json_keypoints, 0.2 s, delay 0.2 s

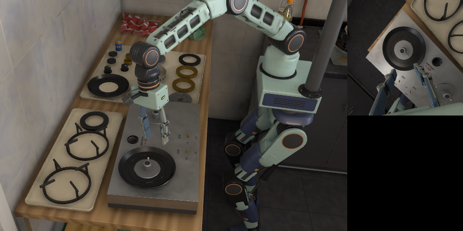R 449 470 986, -14 8 -99, 89 -42 -16, 58. Base. Camera 302 1352 1785, 8 -78 -62, -99 -15 5
{"arm": {"points": [466.7, 461.0, 1103.9, 414.6, 486.7, 991.9, 484.3, 453.6, 979.2]}, "base": [0.0, 0.0, 0.000]}

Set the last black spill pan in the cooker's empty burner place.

{"arm": {"points": [522.3, 361.1, 1103.4, 472.4, 387.6, 990.5, 540.7, 351.3, 978.9]}, "base": [-0.1, 0.0, 0.000]}
